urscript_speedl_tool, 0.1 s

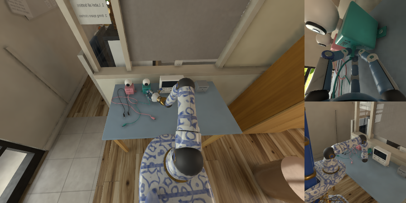R -46 753 663, -71 24 66, 17 97 -16, 2, tips 0 -18 145, 4 2 147, -5 1 148. Base. Camera 787, 0 80 60, 100 0 0

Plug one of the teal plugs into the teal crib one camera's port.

speedl(in_tool([-0.015, 0.004, -0.014, 0.00, 0.00, 0.00]), a=5)
rq_move(184)
set_thumb([0.000, 0.000, 0.000])
set_index([0.000, 0.000, 0.000])
set_middle([0.000, 0.000, 0.000])
set_base([0.000, 0.000, 0.00])
